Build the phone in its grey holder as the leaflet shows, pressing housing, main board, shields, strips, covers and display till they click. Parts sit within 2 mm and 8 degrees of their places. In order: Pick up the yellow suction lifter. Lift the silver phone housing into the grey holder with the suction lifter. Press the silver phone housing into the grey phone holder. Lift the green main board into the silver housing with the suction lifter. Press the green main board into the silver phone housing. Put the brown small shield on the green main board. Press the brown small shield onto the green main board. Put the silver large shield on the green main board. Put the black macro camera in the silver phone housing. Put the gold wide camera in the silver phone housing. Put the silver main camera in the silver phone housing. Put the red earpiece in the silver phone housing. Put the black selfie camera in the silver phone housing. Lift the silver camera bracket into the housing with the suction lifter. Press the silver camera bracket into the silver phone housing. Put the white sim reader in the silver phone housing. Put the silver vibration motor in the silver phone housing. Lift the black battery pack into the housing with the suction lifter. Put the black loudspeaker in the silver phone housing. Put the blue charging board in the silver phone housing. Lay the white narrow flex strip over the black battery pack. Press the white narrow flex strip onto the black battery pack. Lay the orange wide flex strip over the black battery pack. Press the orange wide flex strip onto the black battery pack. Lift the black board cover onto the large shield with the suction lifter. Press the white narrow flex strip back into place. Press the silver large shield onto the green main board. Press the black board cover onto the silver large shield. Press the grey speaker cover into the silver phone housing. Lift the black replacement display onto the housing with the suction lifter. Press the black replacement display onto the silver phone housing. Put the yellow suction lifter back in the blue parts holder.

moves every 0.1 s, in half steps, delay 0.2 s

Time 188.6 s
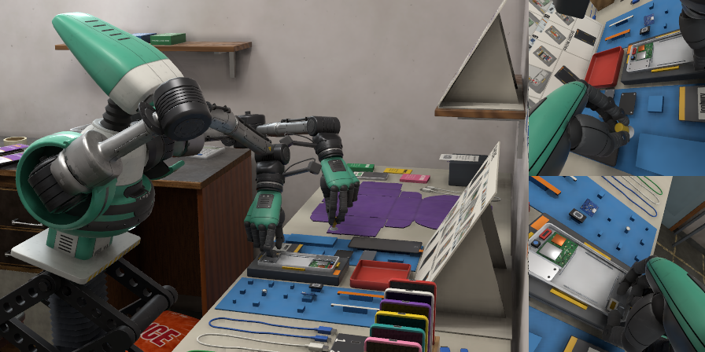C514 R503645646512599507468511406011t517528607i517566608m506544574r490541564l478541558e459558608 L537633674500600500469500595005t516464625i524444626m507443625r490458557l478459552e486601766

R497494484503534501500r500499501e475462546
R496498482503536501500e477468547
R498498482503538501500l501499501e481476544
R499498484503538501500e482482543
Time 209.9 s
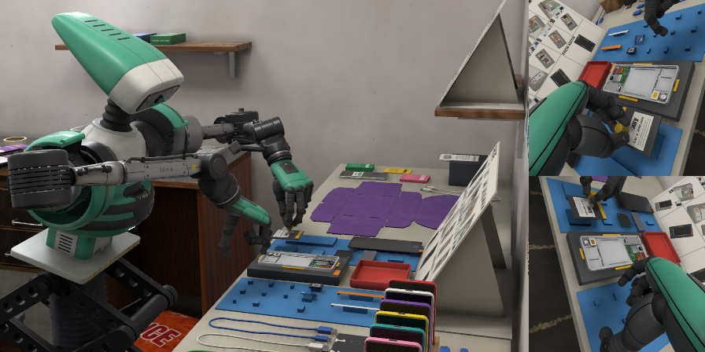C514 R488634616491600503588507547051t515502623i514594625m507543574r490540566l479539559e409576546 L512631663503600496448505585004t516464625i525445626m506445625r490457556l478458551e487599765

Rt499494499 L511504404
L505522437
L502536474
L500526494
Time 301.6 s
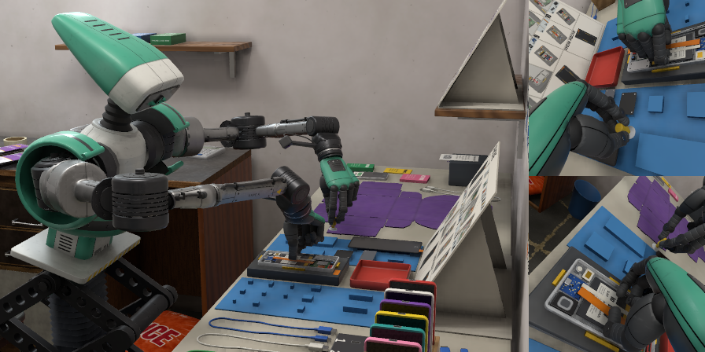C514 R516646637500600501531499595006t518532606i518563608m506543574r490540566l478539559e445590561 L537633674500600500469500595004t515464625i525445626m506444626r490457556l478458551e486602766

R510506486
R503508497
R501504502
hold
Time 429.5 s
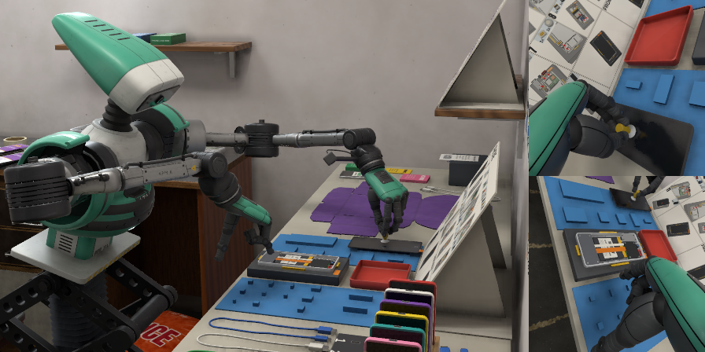C514 R488633614491600502588507547070t515488623i515604624m506543574r490540566l479539560e407580545 L566640671505600502448501586004t515464625i525445626m507444625r490457556l478458551e495604750

L499512498t502487496
L499510498i497509496m500506497
L500506500t502488496
Li498508497
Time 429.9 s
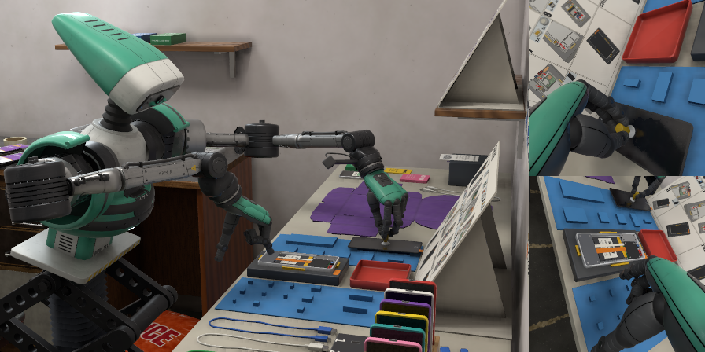C514 R488633614491600502588507547070t515488623i515604624m506543574r490540566l479539560e407580545 L567642671507600504448500586004t515464625i524445626m506445625r490457556l478458551e495604750

hold
Lt502489496
Lt502489497m500505498
L498496501
L498484501
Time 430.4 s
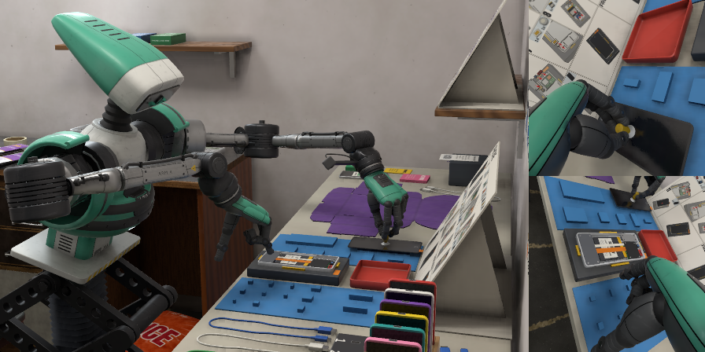C514 R488633614491600502588507547070t515488623i515604624m506543574r490540566l479539560e407580545 L567642671507600504448500586004t515464625i525445626m506445625r490457556l478458551e495604750

L500468500
L500456500
L500452500
L495452497
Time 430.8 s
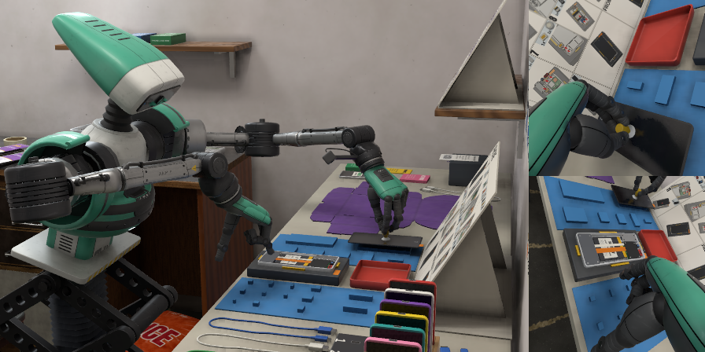C514 R488633614491600502588507547070t515488623i515604624m506543574r490540566l479539560e407580545 L567636671507600504448500586004t515464625i525445626m506444625r490457556l478458551e495603750

L476460485
L455468470e499482504
L432480459
L417492451
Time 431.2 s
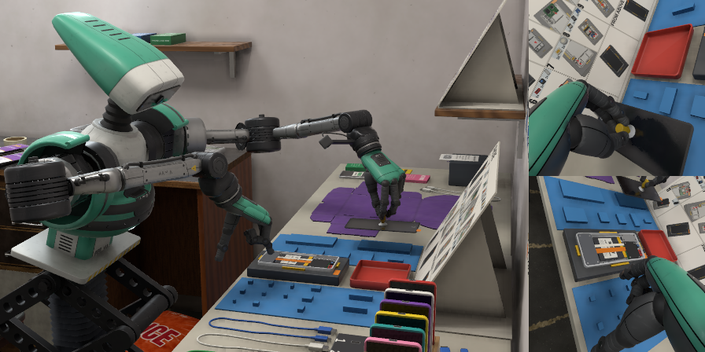C514 R488633614491600502588507547070t515488623i515604624m506543574r490540566l479539560e407580545 L562627668507600504448500586004t515464625i525445626m506444625r490457556l478458551e496599750

L411498446
L411500446
L413500446
L413500444e508492480
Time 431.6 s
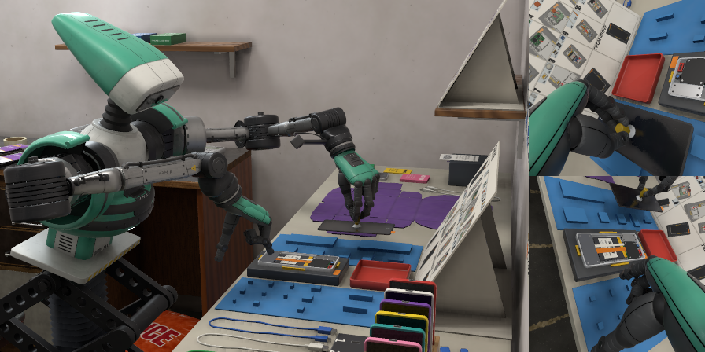C514 R488633614491600503588507547070t515488623i515604624m506543574r490540566l479539560e407580545 L544626656507600504448500585004t515464625i525445626m506444625r490457556l478458551e496599750

L411498445
L411500446
L419508450
L430520459
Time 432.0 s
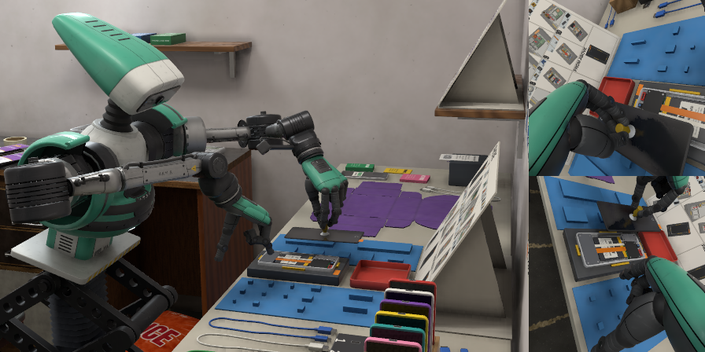C514 R488633614491600502588507547070t515488623i515604624m506543574r490540566l479539560e408580545 L527627645508600504448500585004t515464625i525445626m506444625r490457556l478458551e497598746

L459534475
L484540490
L497526499
L501508502
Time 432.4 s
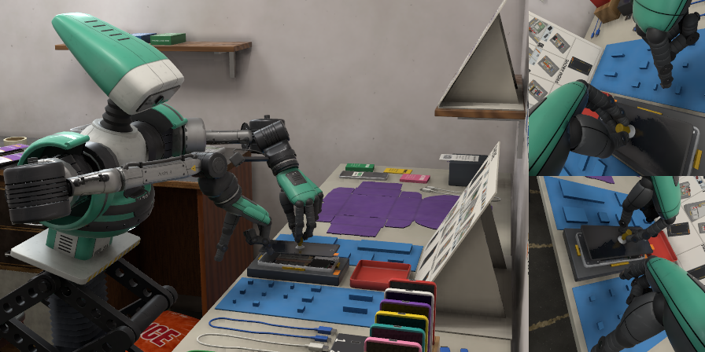C514 R488633613491600503588507547070t515488623i515604624m506543574r490540566l479539560e407580545 L516633638507600505448500585004t515464625i525445626m506444625r490457556l478458551e499600740

hold
hold
R511508513 L501502502498500501500
R521516527 L501506502496500501500
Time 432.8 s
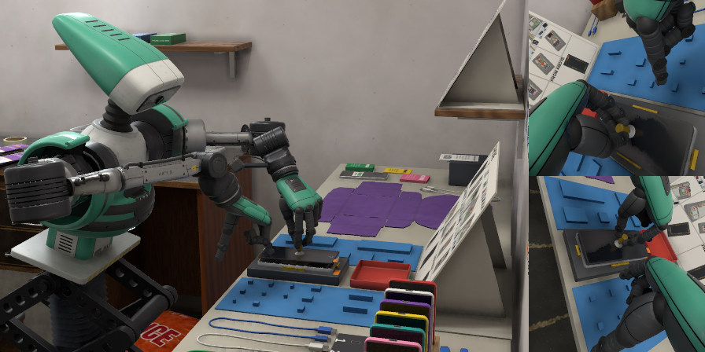C514 R488633614491600502588507547070t515488623i515604624m506543574r490540566l479539560e407580545 L516634638507600504448500585004t515464625i525445626m506444625r490457556l478458551e499601740

R526522536 L501508504494500502500
R528520535 L499508504494500502500
R524516530 L499506503
R522512524e536488516 L498504501
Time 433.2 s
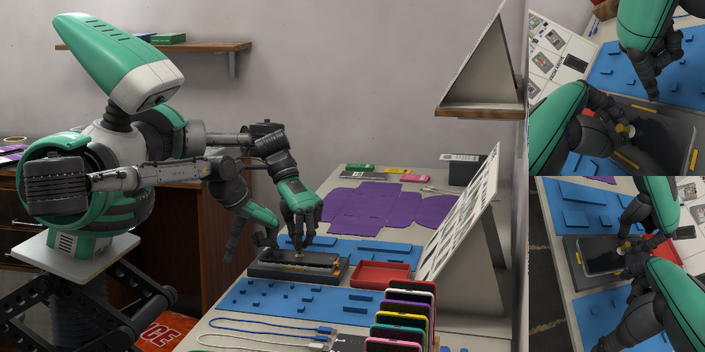C514 R493637620490600502588507547070t515488623i515604624m506543574r490540566l479539560e417578547 L516636638506600501448502585004t515464625i525445626m506444625r490457556l478458551e498602743

R519508521e530488514
R517506520e527494512
R510506512e514498506
L500500500
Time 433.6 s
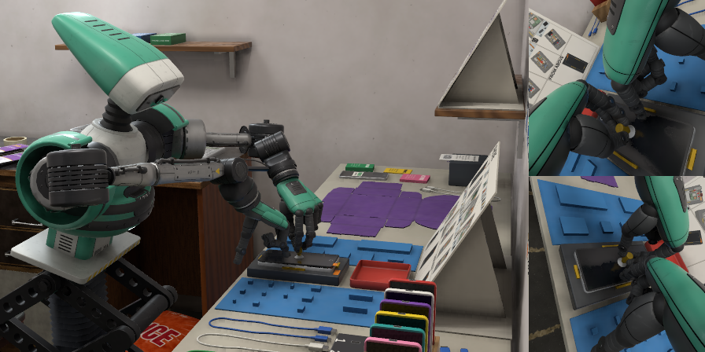C514 R497640625491600502588507547070t515488623i515604624m506543574r490540566l479539560e424576550 L516637638506600501448503585004t515464625i525445626m506444625r490457556l478458551e498603743

R500500500
hold
hold
R500504500
R499510498
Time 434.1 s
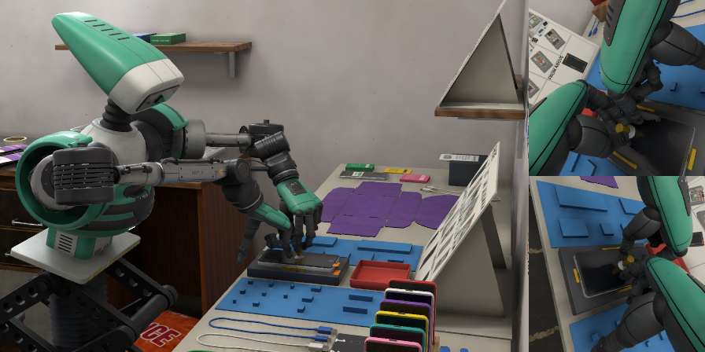C514 R498640626491600503588507547070t515488623i515604624m506543574r490540566l479539560e425576551 L516637638506600501448503585004t515464625i525445626m506444625r490457556l478458551e498603743

R497512499
R498510501 L501502502
R500508500
R500510500i501502499
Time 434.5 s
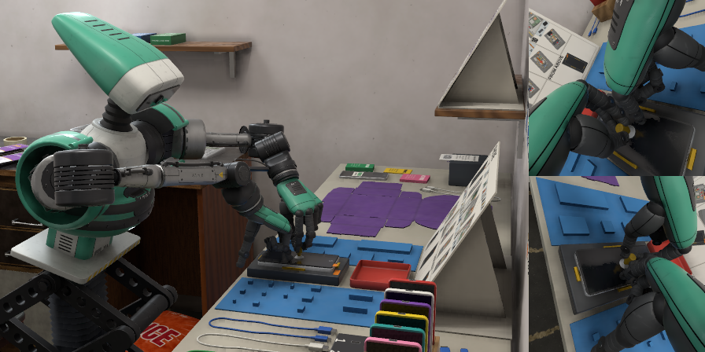C514 R498642626491600503588507547071t515488623i515604624m506543574r490540566l479539560e425576551 L516637638506600501448503585004t515464625i525445626m506444625r490457556l478458551e498603743

R500512500
R500514500i501503499 Lt503489497i497508497
R498514501
R498514501499500504500i501504499
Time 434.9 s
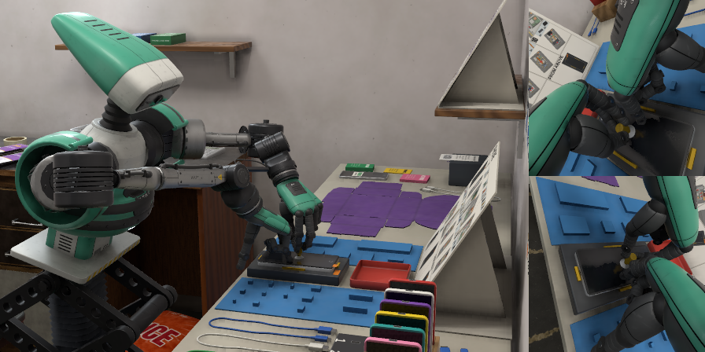C514 R498643626492600503588505547070t515488623i515603624m506543574r490540566l479539560e425577550 L516637638506600501448503585004t515464625i525445626m506444625r490457556l478458551e498603743

Ri501504499
hold
Lt502492498i499506498m500504498
Ri501504499 Lt501497499i500502499m500501499
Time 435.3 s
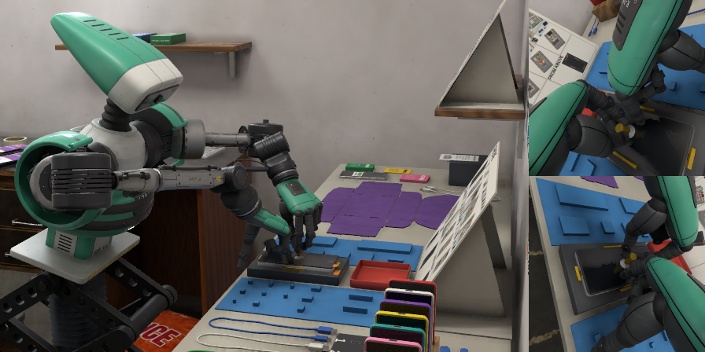C514 R498643626493600504588504547071t515488623i515605624m506543574r490540566l479539560e424577550 L515637638506600501448503585004t515464625i524445626m506444625r490457556l478458551e498603743

Lt500501500i500499500m500499500
Ri502504499 L502502499i499499500m500499500
Lt500502500i499498500m500498500
Lt500503500i499498500m500497500
Lt500503500i500498500m500497500
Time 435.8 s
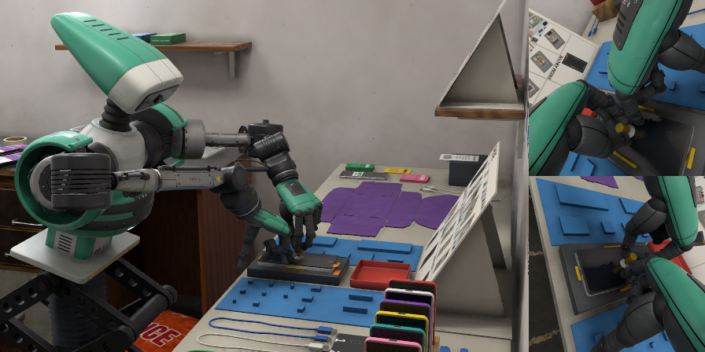C514 R498643626493600504588504547072t515488623i515606623m506543574r490540566l479539560e424578550 L515637638506600501448503585007t515465625i525443626m506443625r490457556l478458551e498603743

Lt500502500
hold
Ri502502499 L503500501501500502500t500499500i500499500m500501500r500501502l500501501
Li500500499m500501500r500502503l501502503
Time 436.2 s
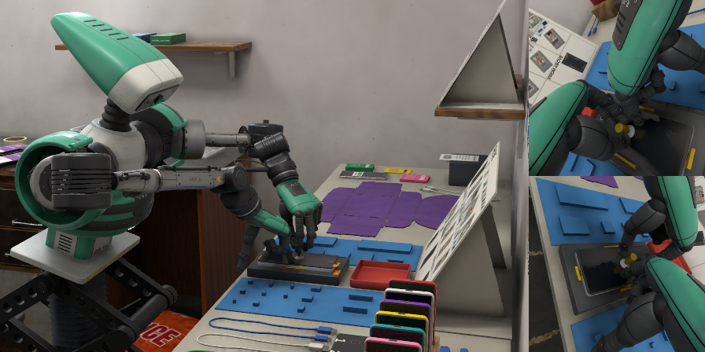C514 R498643626493600504588504547072t515488623i515606623m506543574r490540566l479539560e424577550 L515637638506600501448503585013t515468625i524440626m506440625r490457556l478458551e498603743

L502502499499500504500r500501503l501503503
L502502499l501502503
L503502501499500503500r500500502
L503502501499500504500
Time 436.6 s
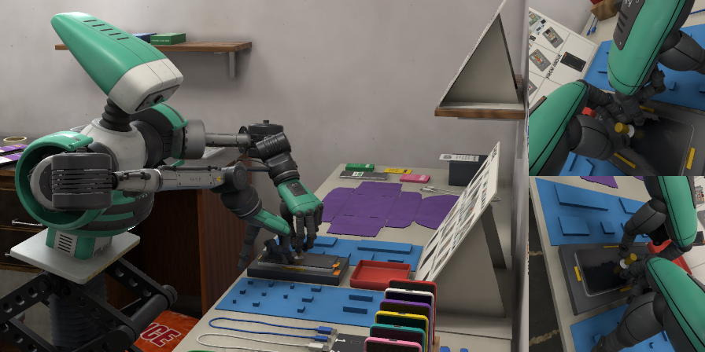C514 R498643626493600504588504547071t515488623i515605624m506543574r490540566l479539560e424577550 L515637638504600501448502585012t515467625i524440625m506441625r490458559l479461554e498603743

Lr500500502l500500501
L504502499r500500502
L504502499499500503500
L502502499499500504500r500501501l500499501
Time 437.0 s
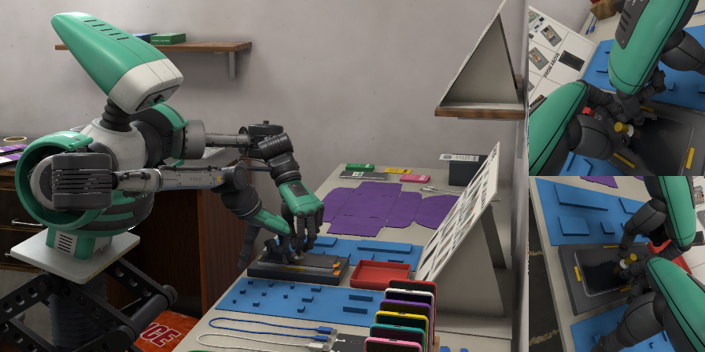C514 R498643626493600504588504547071t515488623i515605624m506543574r490540566l479539560e424577550 L516638639502600500448501585012t515467625i524440625m506441625r490459561l479461556e498603743

L503500501t500499499r500500502l500500502
Ri501504499
Lr500500502l500500502
hold
Lr500501501l500500502
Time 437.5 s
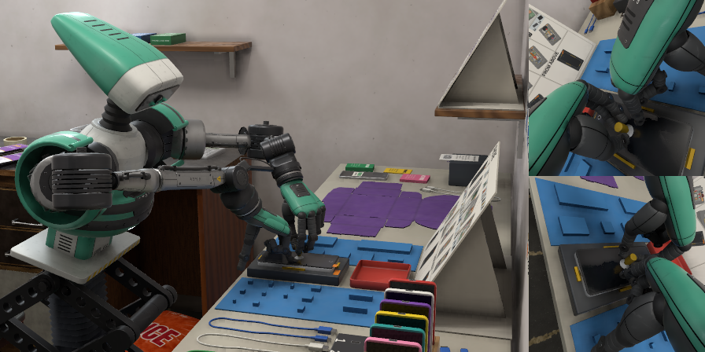C514 R498643626493600504588504547072t515488623i515606624m506543574r490540566l479539560e424577550 L516638638500600500448500585011t515466624i524440625m506441625r490459565l478461558e498604743

Lr500501501
hold
Ri501502499 L503502501
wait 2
R500512500
L502500499i499501500
Lt500496500i499500500m500505500
hold
Lm500505500
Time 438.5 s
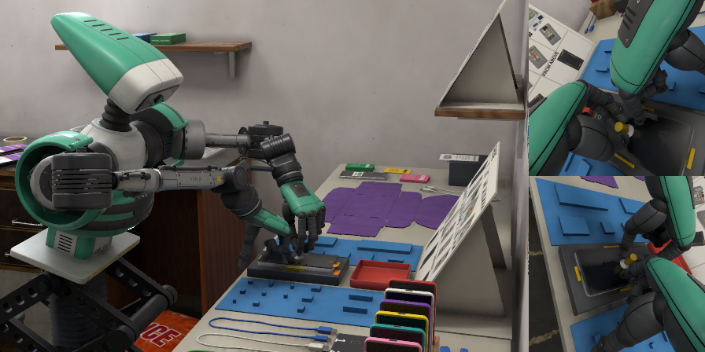C514 R498643626493600504588504547071t515488623i515605624m506543574r490540566l479539560e424577550 L516638638500600500448500585010t515466624i524440625m506442626r490460566l478461560e498604743

Lt500498499i500502499m500501499
Ri501504498 Lt501494498i500505499m500502498r500500499l501500498
Ri501505498 Lt501491497i499506498m500504497r500500497
Ll501499497
Lt500492498i499504499r500500497
Ri502506497 Lt500494498i500503499m500502499r500500497l501500497
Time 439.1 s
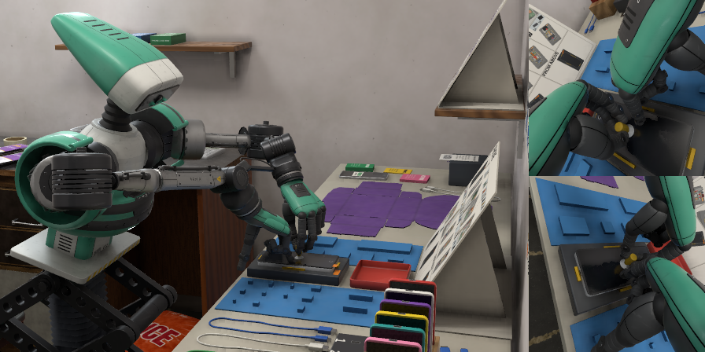C514 R498643626493600504588504547072t515488623i515606624m506543574r490540566l479539560e424577550 L516638638500600500448500585006t515464624i523441625m506444625r490460563l479461557e498604743

Lr500500497l500500498
Lr500500497l500500498
Ri501506497 L502500499503500501500t501490497i499505498m500504498l500500498
Ri501506497 L503498497508500506500i499506498m500505498r500499498l500499498
L504496494513500508500t501489496r500499498l500499498
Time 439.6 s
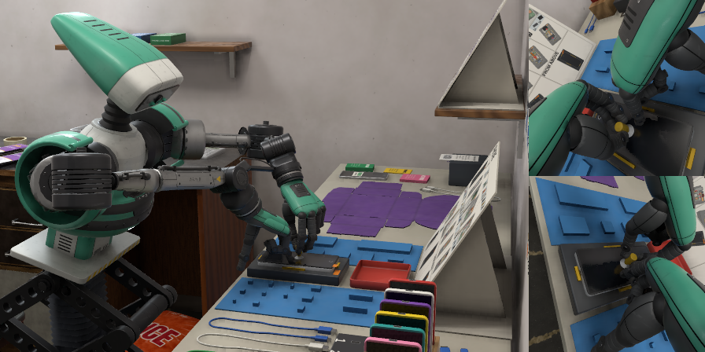C514 R498643626493600504588504547072t515488623i516606624m506543574r490540566l479539560e424577550 L516638638500600500448500585006t515464624i524441625m506444625r491460560l479460554e498604743

Ri501507497 L506494492515500508500t501488496l500499498e510480465
L506494492515500508500t501486495i498506498r499499498e509478468
L506492492515500508500t502484494i498507498m500506497l500499499
Ri501507496 L504490492513500506500t502483494r499499499l500499499
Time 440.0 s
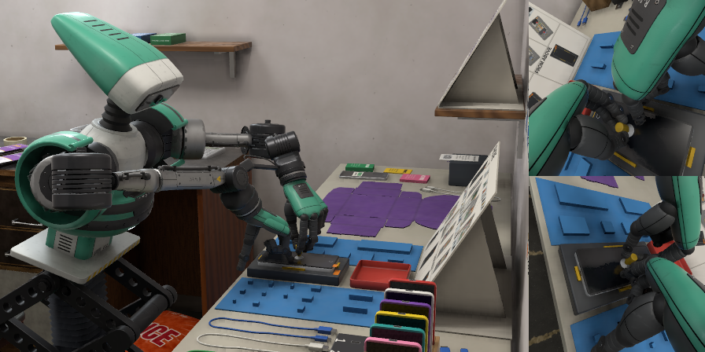C514 R498643626493600504588504547072t515488623i515606623m506543574r490540566l479539560e424577550 L516638638494599510448489585006t515464624i524442625m506445625r491459557l479459552e500600736

L504486494508500506500r500498499
L504480499
L506480506i499509497
R501504502 L509484510
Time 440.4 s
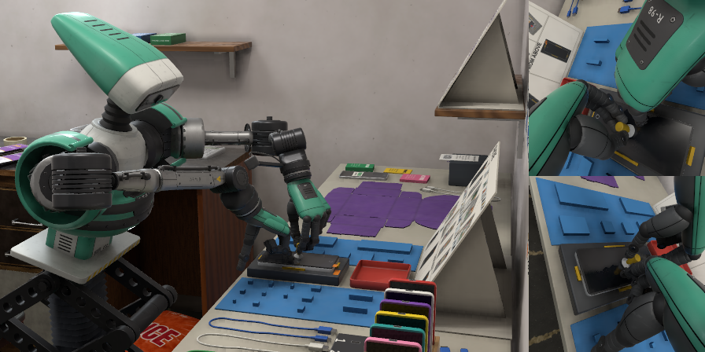C514 R498643626493600504588504547072t515488623i515607623m506543574r490540566l479539560e424577550 L517635637489598518449479584005t516463624i524441625m507445625r490457556l478458551e501598732

R501494502
R497484497 L503498501
R488478487
R479476480i500499500
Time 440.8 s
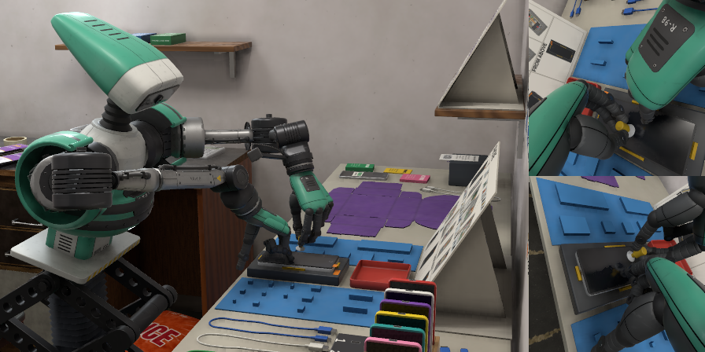C514 R498642626492600504588505547073t515488623i516609623m506543574r490540566l479539560e424577550 L518633638489598518449479584004t516462624i525441626m507446624r490457556l478458551e500597733

R475480474i499497501
R481486479i499497501
R491494490
hold
